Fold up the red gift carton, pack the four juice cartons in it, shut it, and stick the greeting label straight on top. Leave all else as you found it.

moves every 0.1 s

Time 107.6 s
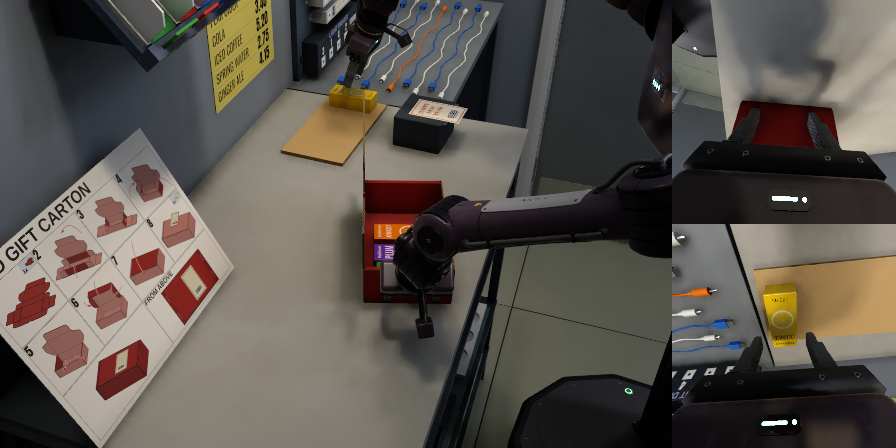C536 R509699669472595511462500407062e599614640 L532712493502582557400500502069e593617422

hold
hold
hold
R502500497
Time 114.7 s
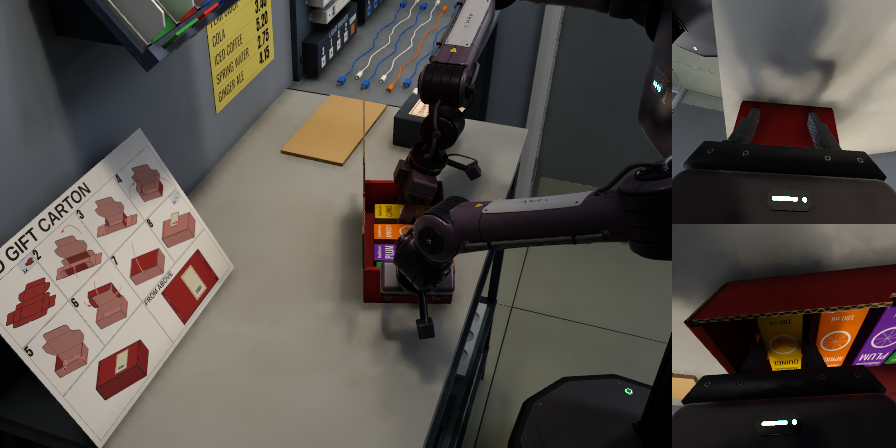C536 R530715548469595501497500400045e576619611 L532712492502582557400500503069e593617422

R501499500500500500506 L501487490
R501492501 L501481485
R502479500 L501480483
R502471500e500485501 L502480485499503500475
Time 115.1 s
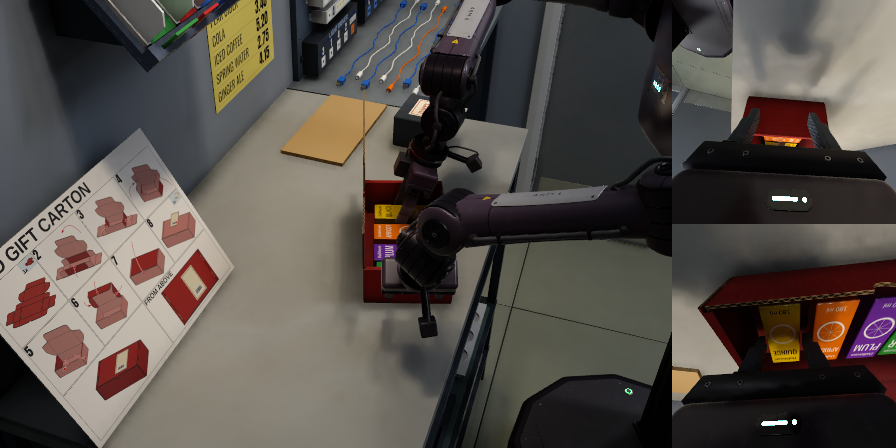C536 R530709548469595501497500400051e576617612 L532704485502582557400500503069e596614418

R501470500 L503480488498507500500
R503472502500489498493 L504481492496514501500
R508475504501470494500 L507482498493523502500
R512477507503457491500e509483514 L508481502491529502500
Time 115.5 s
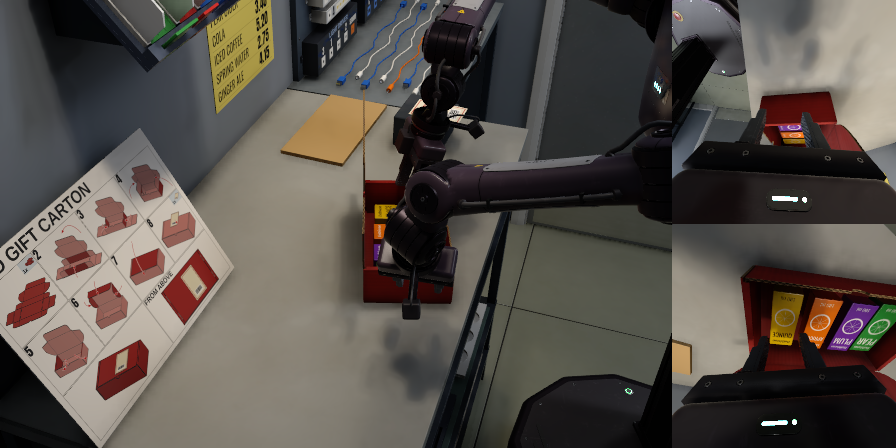C536 R532697549476597494527501404044e579610616 L534696482515586548405499530044e594605423

R513477508504453490500e506482507 L508480502490530503500
R513478509505453491500e503482501 L507481501491530505500e485480534
R512479510507453493500e501474493 L507482499493530506500e488488530
R510479513508453494500e501470489 L507481499493531506500e491485529
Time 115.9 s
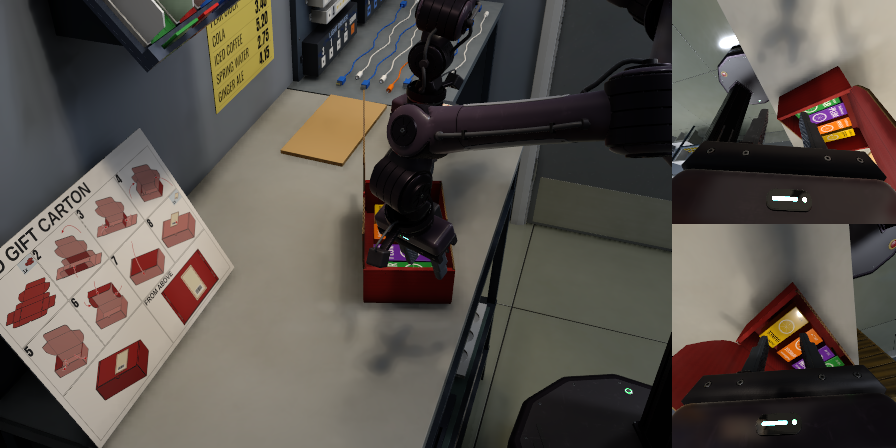C536 R537688553494600492585501447044e582600618 L536688483525593527428499570044e588595436

R509480517509454495500e502469487 L506481499493530507500
R507483521510454497500e503469486 L506481500495530507500e498482522
R505485524511453500500e505474489 L506480500496530508500e501482516
R504486525510453502500e507479495 L504481501497531509500
